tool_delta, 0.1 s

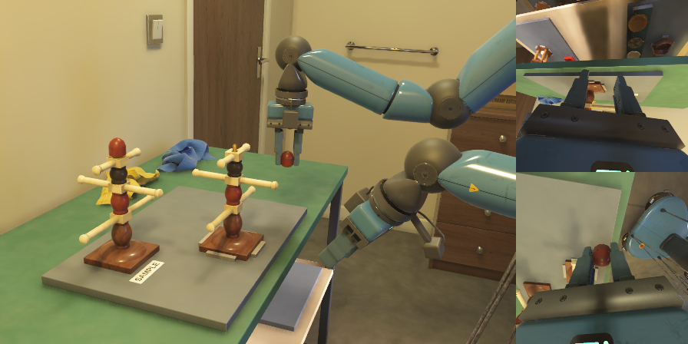R 77 318 1038, 0 100 0, 100 0 -3, 29. L 145 378 724, -45 81 38, -65 0 -76, 42. Base. Camera 480, 1 32 95, 100 -4 0

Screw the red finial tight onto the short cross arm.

R484463467500500494472 L500500500 B500500500
